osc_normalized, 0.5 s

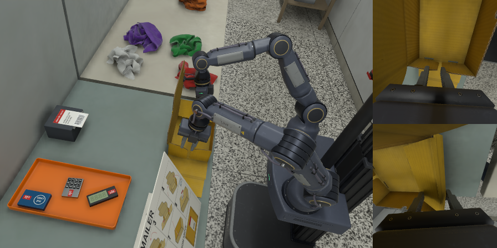R 519 -110 67, -26 23 -94, -2 -97 -23, 56. L 550 129 83, 14 1 -99, -99 -5 -15, 29. Base. Camera 515 831 958, 5 -68 -73, -97 -20 11

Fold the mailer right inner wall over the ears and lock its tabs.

[-0.012, -0.007, -0.078, -0.222, 0.120, 0.070, -0.01, 0.000, 0.000, 0.000, 0.000, 0.000, 0.000, 0.44, 0.000, 0.000, 0.000]
